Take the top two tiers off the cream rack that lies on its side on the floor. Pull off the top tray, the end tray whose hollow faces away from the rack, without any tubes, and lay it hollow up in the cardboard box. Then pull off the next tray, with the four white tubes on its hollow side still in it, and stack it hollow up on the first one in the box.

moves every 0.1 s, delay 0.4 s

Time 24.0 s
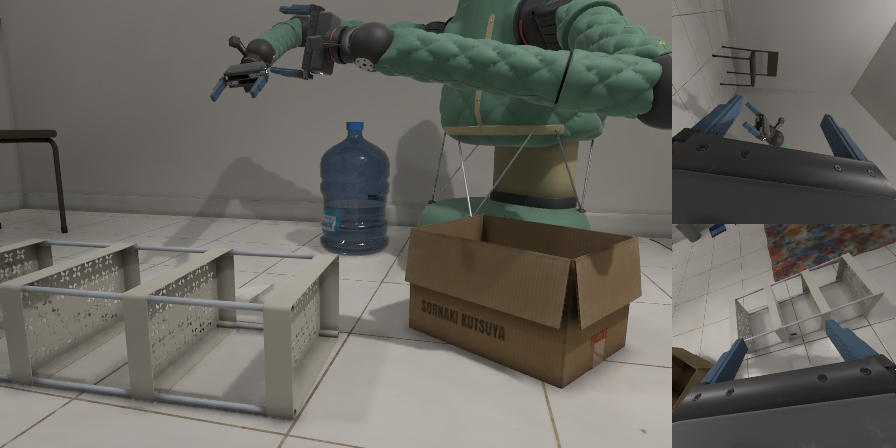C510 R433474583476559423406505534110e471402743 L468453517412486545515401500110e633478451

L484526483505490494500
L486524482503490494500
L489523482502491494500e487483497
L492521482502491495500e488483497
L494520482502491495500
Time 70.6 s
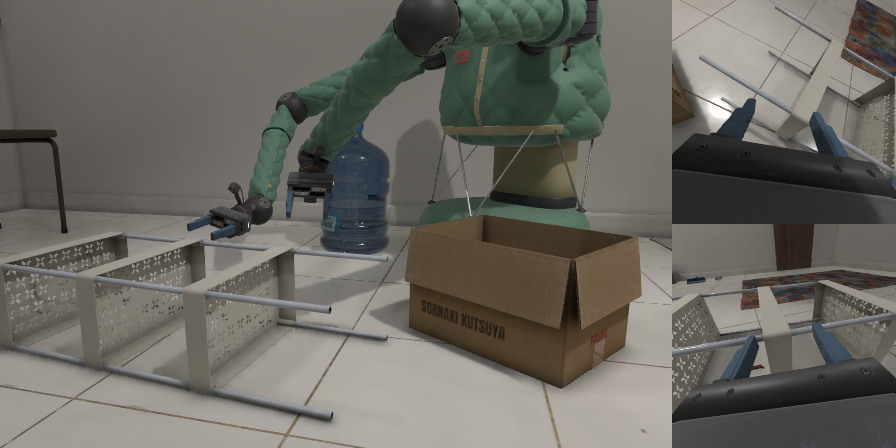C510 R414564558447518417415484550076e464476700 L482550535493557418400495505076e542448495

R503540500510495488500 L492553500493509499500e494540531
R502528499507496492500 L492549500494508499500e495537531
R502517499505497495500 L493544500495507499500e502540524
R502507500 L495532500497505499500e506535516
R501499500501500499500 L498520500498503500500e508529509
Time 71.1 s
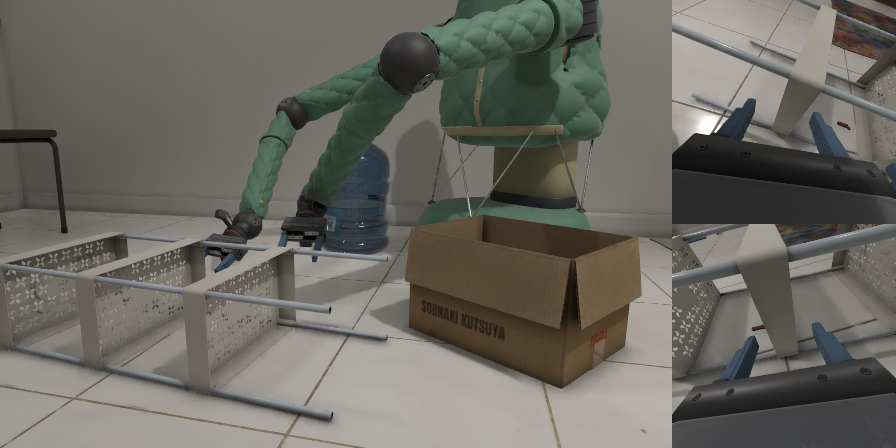C510 R415590558464543417408497539076e465482692 L477578535483547413402500520076e538467508

L499508500e506517504
L501503500500501500500e504510502
hold
hold
hold
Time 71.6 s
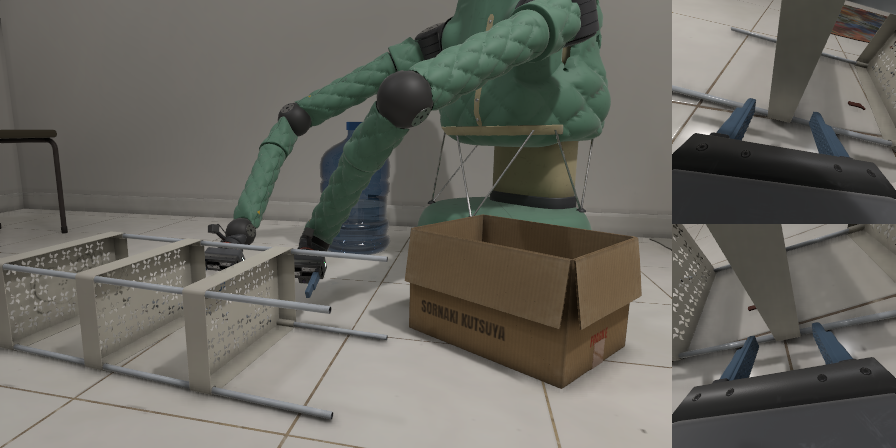C510 R415597557470551419406502535076e466485690 L474595535476540412404504528076e540481515

hold
hold
L501499499
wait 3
R500501496499500501500 L498501497e504509501
R498506491497500502500 L496504493e508514499
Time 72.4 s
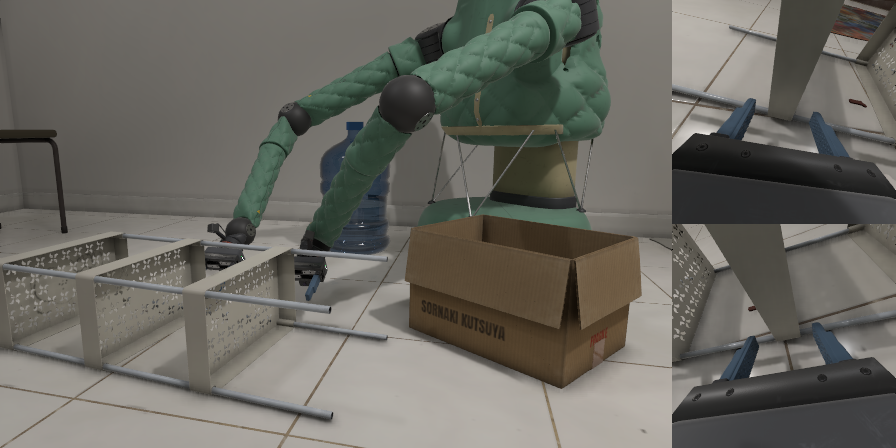C510 R415597557470551419407502535076e466485690 L474596534475541412404504529076e540481514

R496512483495500502500 L494509487e511520498
R493515478494500502500 L492513483e511520500
R492515475495500502500 L491515478e515525499
R492513475496500502500 L491515477e514523500
R493510478 L493512478e509516501
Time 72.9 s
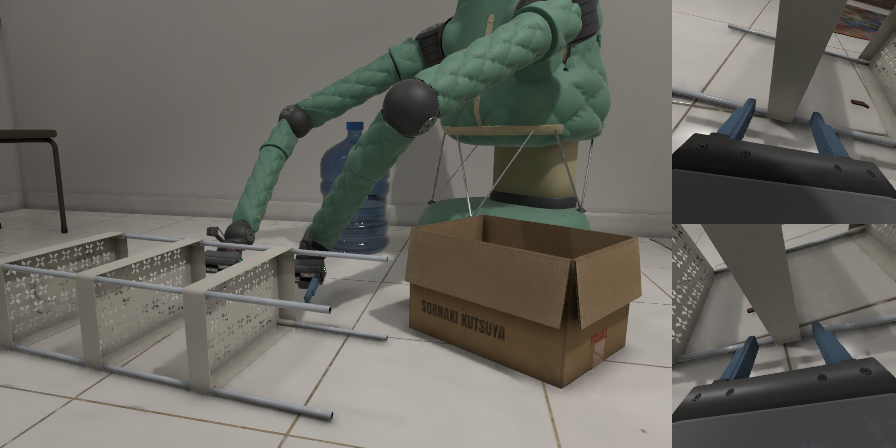C510 R413600553469547417406501535076e468488684 L472598532475541412404504529076e543485513

R494507481 L493509480
R495504487 L495506482
R497502492 L496505486
L497503490
R500498499500501500500 L498502493e507511502
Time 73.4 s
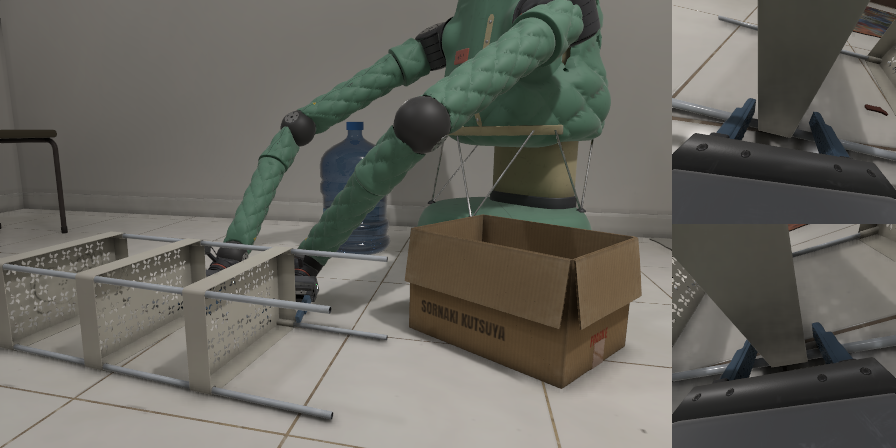C510 R409607541469541414406502535076e472493664 L468606520475541412404504529076e548492512

Le506511502
R501498500 L501499499
hold
R501498500500500500460 L500498500500500500460
R501498500500500500460 L500499500500500500460
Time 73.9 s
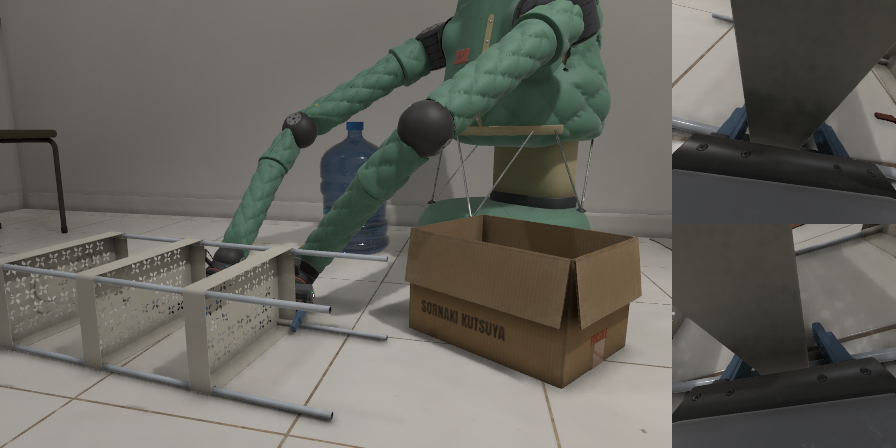C510 R408608539468541414406502535076e473494660 L467609515475541412404504529076e550495511

R501497500500500500460 L500498500500500500460
R501497501500500500460 L500498500500500500460
R505498499500499500490 L499498500500499500490
R505498500500499500490 L499498499500498500490
R505498500500499500490 L499498499499498499490
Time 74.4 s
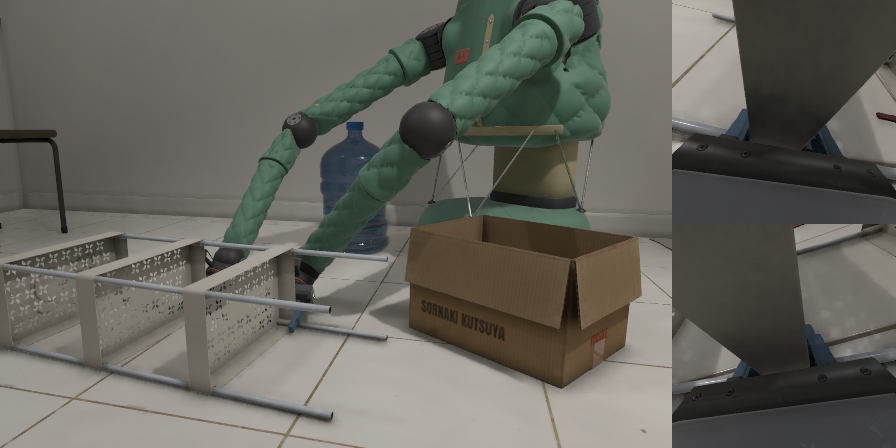C510 R407608539468541415407501536046e473494660 L467608515475541412404504529050e550495511

L499498499499498499500
hold
hold
hold
hold
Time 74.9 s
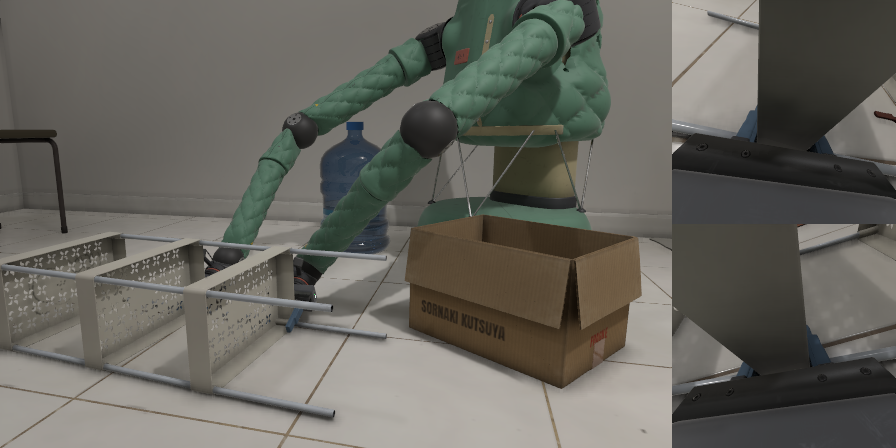C510 R407608539468541415407501536046e473495660 L467608516473541413405503531048e551494510

R505499501501498499500 L499493497499496499500
R505500502502497499500 L498488494498495499500
R505501503502495499500 L498485492497494499500
R506503504503493499500 L499484490496494500500
R507505506504492499500 L500485489496493501500
R507506508504491499500 L501485487496493502500
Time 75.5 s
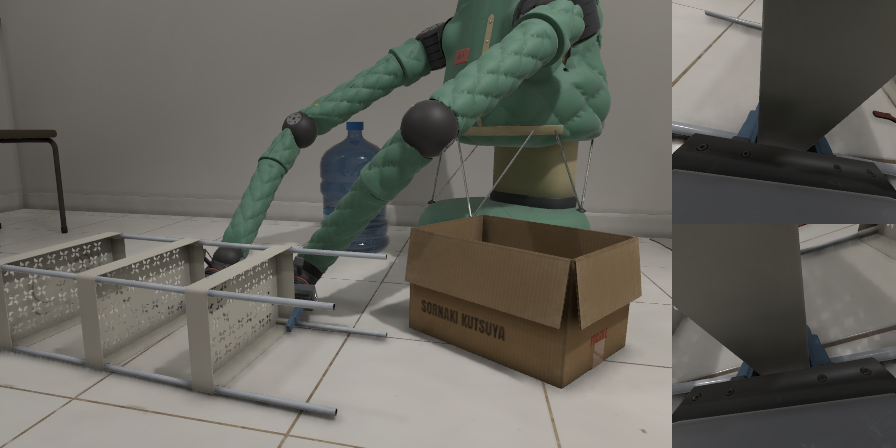C510 R407608539469541414406501535046e473494660 L467607515472541413405503531047e551493509

R506506510503490499500 L502485486496492502500
R505506511503490499500e503498484 L502485484496492502500
R504507512e505503488 L504487484
R503508514501492500500e505506489 L506489484496493502500
R501509515 L507491484496493501500
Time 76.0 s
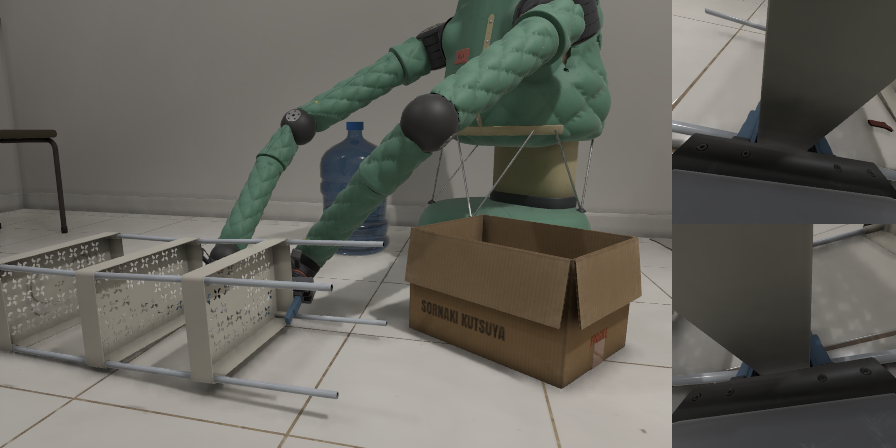C510 R408608538473544414405501531047e472491657 L467602514474539412405505530047e550491507

L507492485496493501500
R498509516 L508492484496493500500
R497509517 L509493484496493499500
L510493484496492498500
L512493484496492498500
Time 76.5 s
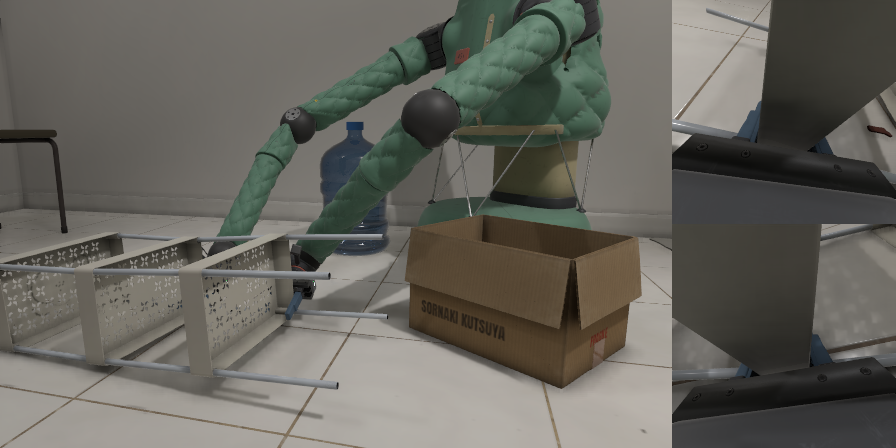C510 R409607538476546415404502529048e472490657 L467600513475539411405506530047e550489505

R494509518 L513493483496492497500
R493509518499496502500 L513494483495493497500
L514495483495493497500
R491509518499497503500 L515496484496493497500
L514495484
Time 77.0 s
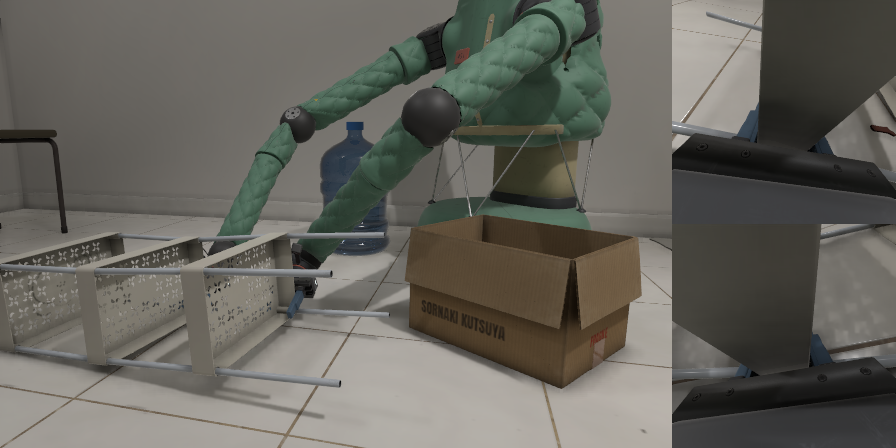C510 R410607537477546414404503528049e471490657 L469599512476538411405510530048e550488505

hold
hold
hold
hold
L512496484495493498500
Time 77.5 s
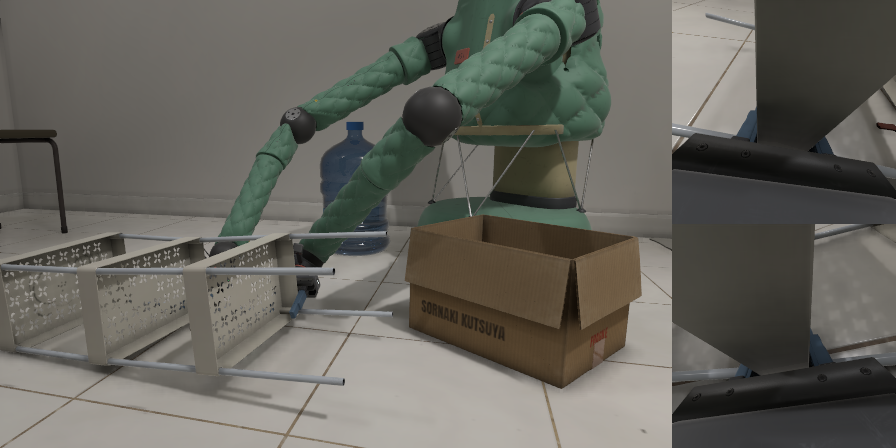C510 R410608537476546414404504529048e472491657 L470599512476539411406512531048e551488504

R489507519499495503500 L513496483495492497500
L515496483495492496500
L510495485
R498504512 L506496489496494501500
L505497489
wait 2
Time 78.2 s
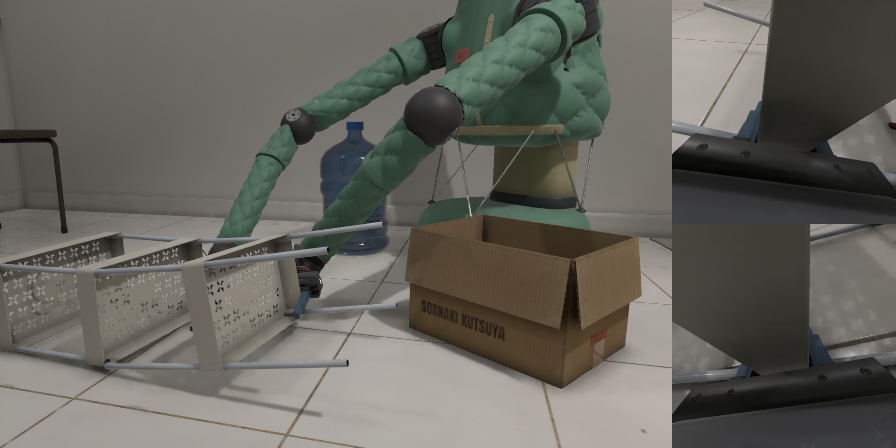C510 R408609539475546414404502529048e472491657 L473599511479538410406518529047e551488503

R498502510498498501500 L501500495499495503500
R498500508497502502500 L498503501500496504500
R499500506497504502500 L497506505501497504500e497510512
R500499504497504502490 L497507506502499503500
R501498503498503501490 L497506504501498503500
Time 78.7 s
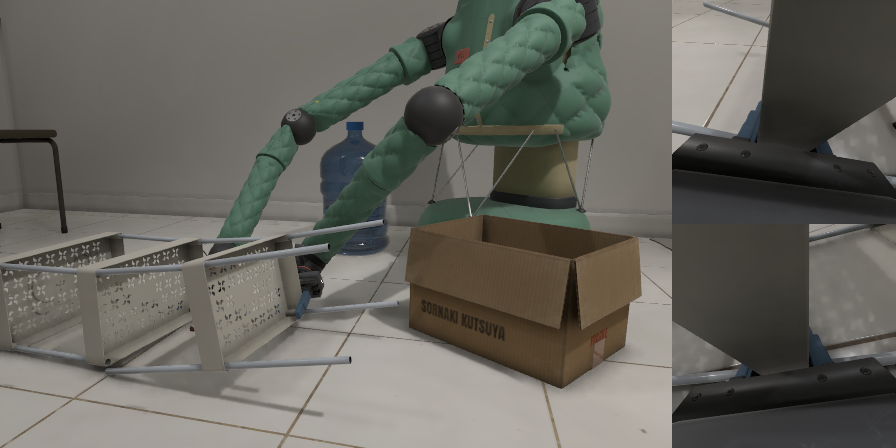C510 R408609539475545414404502530048e473492657 L473600510479538410406518529047e552488503

R503498501498502501530 L496505505500497502529
L497502504500497501500
hold
L499499501
hold
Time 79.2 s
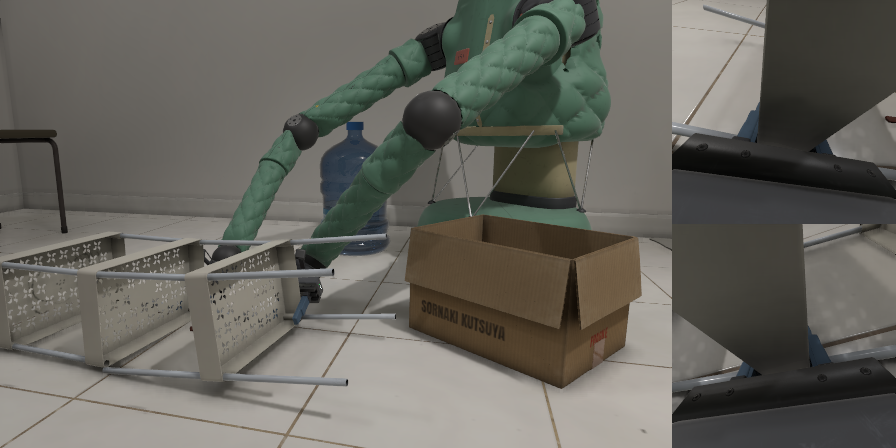C510 R407609539469542415406500534046e474496662 L472604513476540411406512531047e551490505

hold
R501498502 L501498500
R503496507 L502496505
R505493514 L504494512
R509488525 L508490523
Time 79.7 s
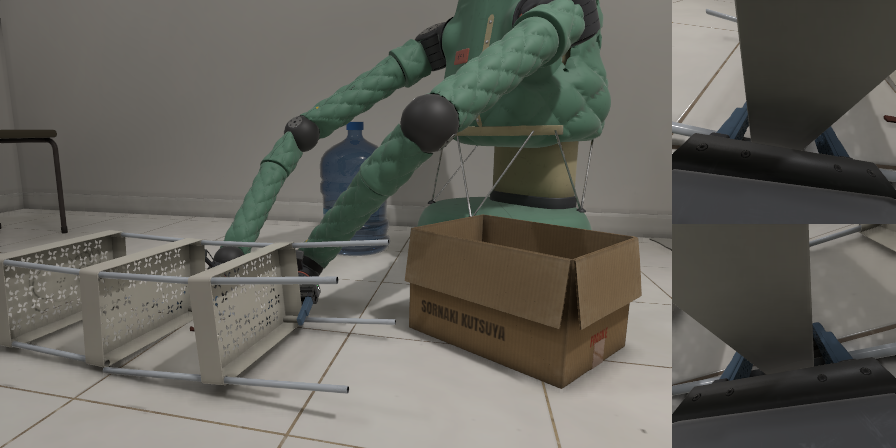C510 R408609539468541415406501535076e474497663 L471604514478540411405512529076e550491507

R513483532 L512486532
R513475534500499500500 L513479537501500500500
R512467530500497500500 L511473535502500500500
R508457520502495499500 L506465527505500500500e495484494
R505450510503494499500 L503459519507500499500
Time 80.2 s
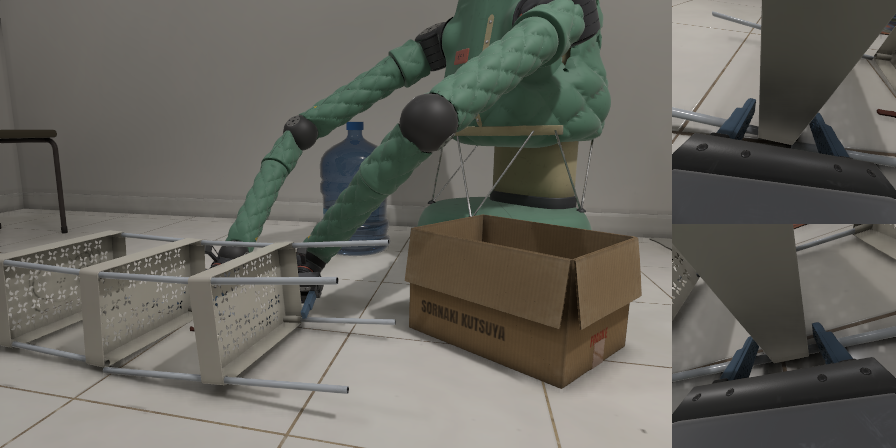C510 R411605549468541415407501536076e472496678 L474601523478540411405512529076e550491508

R503445503504494499500 L499452512508499498500
R503445502505493499500 L497450509509499497500
R501446497505494498500 L495449505509500498500
R498448492506495498500 L494451502509500498500e503471479
R495458482507498498500 L493458494510500498500
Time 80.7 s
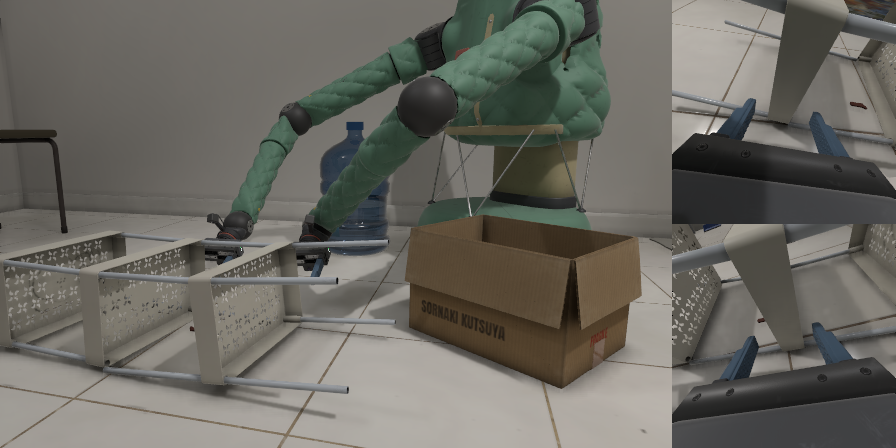C510 R414583558475545414404501528076e465480698 L477582536479548415405511530076e549480501

R491468471508501498500 L490466483511500498500
R488478459509503498500 L487475470511500497500
R485484454509505498500 L485483461511500497500
R484492451507505498500e500466414 L484489456510500498500
R483495449504504499500 L484493453509500498500
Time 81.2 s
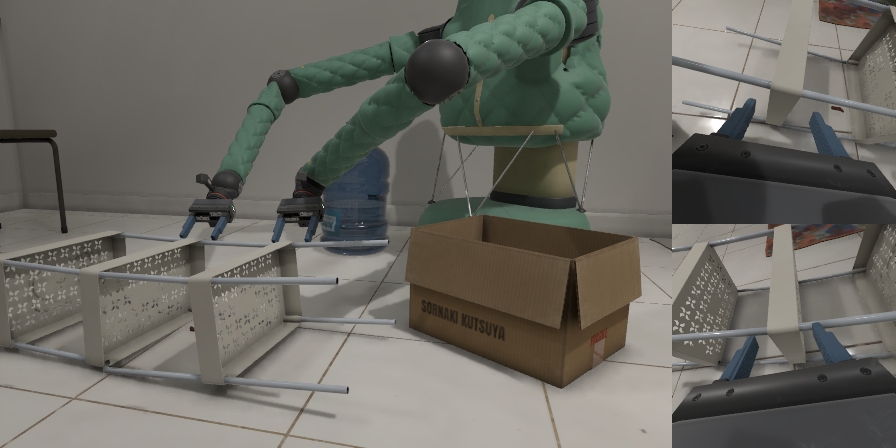C510 R412560551482555419403502523076e456454691 L473559535481564425406509532076e552465488

R482496449502503500500e515475403 L483498453507500499500
R482498451502503500500e521492410 L483501453505500499500
R484499452502503500500e525504418 L482502451504500499500
R486499457e525516433 L483502452504501499500
R490499469e521520454 L485503456504501500500
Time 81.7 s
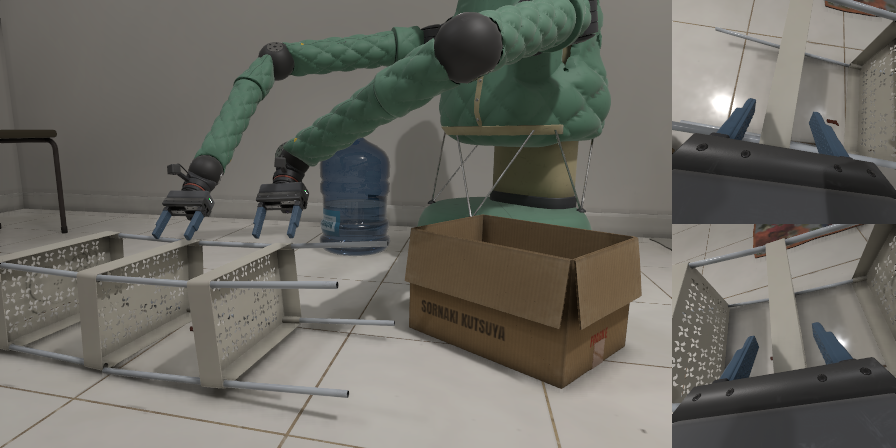C510 R402557526478563426405502530076e457437652 L464555512484576438406507533076e562459476

R494500481e516520471 L486502462503500500500
R498499491500502500500e509517484 L489500472502500500500
L493500483
L497499492
R500498502500500501500 L499498497500500500500
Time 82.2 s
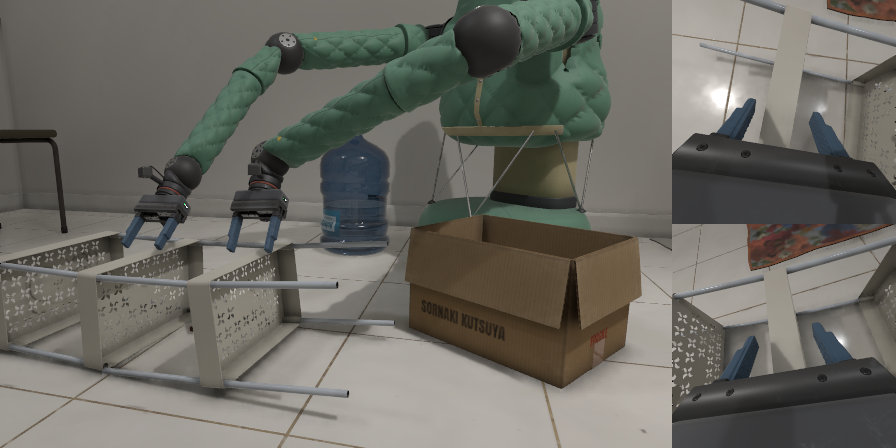C510 R395557506476565428405502532076e466439625 L456557488485581443406506534076e567457472

hold
L501498501
R501499501 L501499501
R500501499 L500501498
R500505496 L499505496
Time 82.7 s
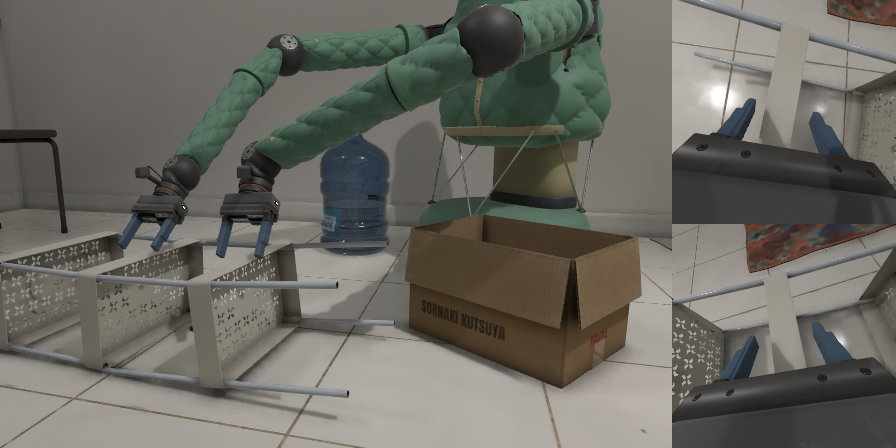C510 R395557505475565428406501534076e467440625 L454557483485582444406506534076e568457471

R499511492 L498510492
R497514489 L497513488
R498516487500499500500 L496515486e494512509
R497514488 L496515488e493512510
R499511491 L497511491
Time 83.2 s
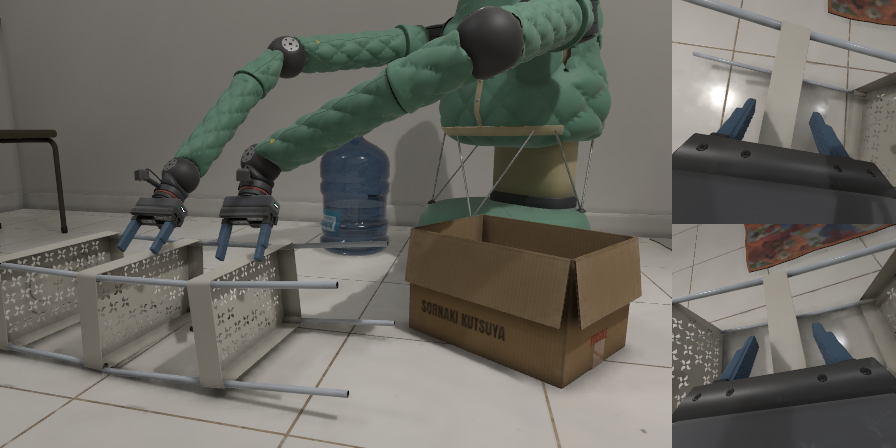C510 R394559503475565428406501534076e468444622 L453560481485582444406506534076e568459472

R499508495 L499507494
L499502497
L500499499
hold
R501499502500500500460 L500498500500499500460
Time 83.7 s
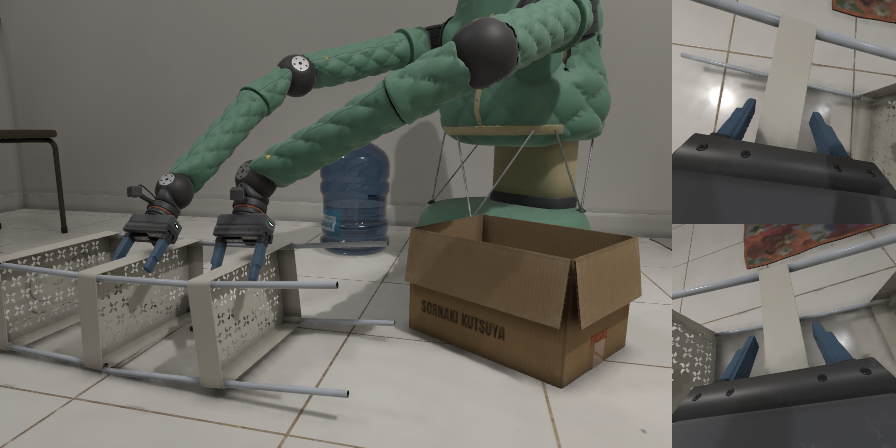C510 R393567497476565428405501533076e475457614 L452567475485582444406506534076e566462474

R501499502500500500460 L500498501500499500460
R501498502500500500460 L500498501500500500460
R501498502500501500460 L501498500500501500460
R503498500499500500490 L499497501500500500460
R504497500499499499490 L499497502500500500490
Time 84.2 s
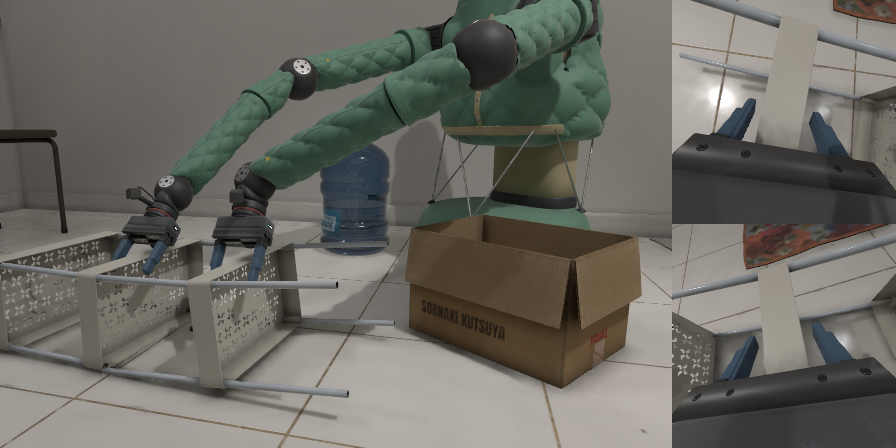C510 R393567497476565428405501533057e476458614 L452568475486582444406506533068e566463474

R504498501499499499490 L498497502500500500490
L499498501500500501490
hold
hold
hold
